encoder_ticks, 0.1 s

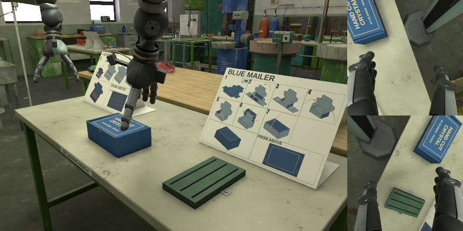R joints 87 77 -92 132 -70 7 113, 383 -254 993, 2 34 -94, 84 50 20, 126, tips 0 -76 146, 23 74 147, 0 74 147, -23 74 147. L joints 102 66 -106 126 -75 17 125, 379 250 1003, -16 -26 -95, -90 43 4, 126, tips 0 75 145, 23 -74 147, 0 -74 147, -23 -74 147. Torso joints 794. Base. Camera -26 -822 1220, 65 68 -33, 72 -69 -1
3043,2924,1003,3549,1254,2128,3330,126,0,-76,146,23,74,147,0,74,147,-23,74,147,3212,2801,839,3480,1198,2239,3473,126,0,75,145,23,-74,147,0,-74,147,-23,-74,147,794,0,0,2048

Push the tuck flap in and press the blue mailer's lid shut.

done
